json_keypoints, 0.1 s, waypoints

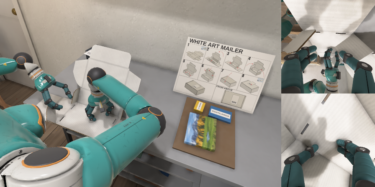R 455 -35 819, 3 5 -100, -71 70 2, 48, tips 0 -34 144, 12 30 146, -12 32 146. L 421 127 876, 0 -70 -72, 100 0 0, 59, tips 0 39 146, 12 -38 147, -12 -37 147. Base. Camera -47 -401 1503, 71 24 -67, 37 -93 5
{"right": {"points": [452.0, -41.4, 938.8, 479.4, -59.0, 818.4, 431.0, -11.0, 819.7], "thumb": [0.0, -34.3, 144.5], "index": [11.5, 29.5, 145.7], "middle": [-11.5, 32.4, 146.3]}, "left": {"points": [420.8, 210.8, 962.3, 460.3, 127.1, 876.3, 380.9, 126.9, 876.6], "thumb": [0.0, 38.9, 146.0], "index": [11.5, -37.7, 146.9], "middle": [-11.5, -37.5, 146.8]}, "base": [0.0, 0.0, 0.000]}

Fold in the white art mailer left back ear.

{"right": {"points": [451.0, -43.4, 927.7, 475.9, -59.8, 806.4, 426.9, -11.1, 809.5], "thumb": [0.0, -31.8, 145.5], "index": [11.5, 32.6, 146.7], "middle": [-11.5, 31.9, 146.2]}, "left": {"points": [384.0, 207.0, 996.1, 423.1, 122.8, 910.2, 343.7, 122.9, 910.7], "thumb": [0.0, 40.6, 146.2], "index": [11.5, -39.6, 146.9], "middle": [-11.5, -39.7, 146.8]}, "base": [-0.2, -0.8, 0.001]}
